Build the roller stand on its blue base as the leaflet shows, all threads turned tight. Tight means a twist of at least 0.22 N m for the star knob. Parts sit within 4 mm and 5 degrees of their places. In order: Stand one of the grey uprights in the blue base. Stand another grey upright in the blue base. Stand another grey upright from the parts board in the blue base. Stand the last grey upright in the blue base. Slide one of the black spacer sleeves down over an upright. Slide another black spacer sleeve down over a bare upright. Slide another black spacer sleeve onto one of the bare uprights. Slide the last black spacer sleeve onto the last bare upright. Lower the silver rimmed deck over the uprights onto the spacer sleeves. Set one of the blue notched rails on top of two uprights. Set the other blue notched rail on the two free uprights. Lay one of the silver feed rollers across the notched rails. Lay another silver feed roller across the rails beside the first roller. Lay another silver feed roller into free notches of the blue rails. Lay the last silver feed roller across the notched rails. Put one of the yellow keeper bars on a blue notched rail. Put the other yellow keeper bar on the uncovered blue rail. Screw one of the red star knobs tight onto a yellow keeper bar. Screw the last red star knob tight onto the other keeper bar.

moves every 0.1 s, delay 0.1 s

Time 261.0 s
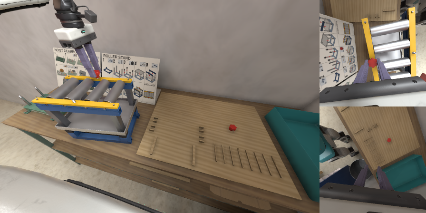C545 R601549281499600501578500563035e628514219 L426561361500600500477500403032e393504294 E515545

L500501499499552500500e499503501
L500501499499553500500
L500501500499553500500
L500501500499553501500
L500501500499553501500
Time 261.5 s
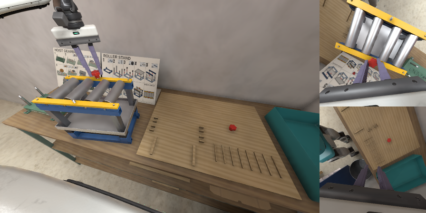C545 R601549281500600501578500563035e629514219 L426561361500600500406500466032e392507295 E515545

L500501500499553501500e501501501
L500501500499552501500
L500501500499552501500
L500501500499553502500
L500501500500553502500
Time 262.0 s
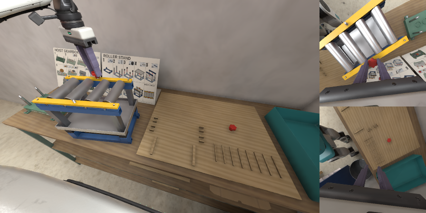C545 R601549281500600501578500563035e629514219 L426561361500600500420500560032e392509295 E515545

L500501500500553501500e500500500
L500501500500553501500
L500501500500553501500
L500501500500553501500
L500501500500553501500
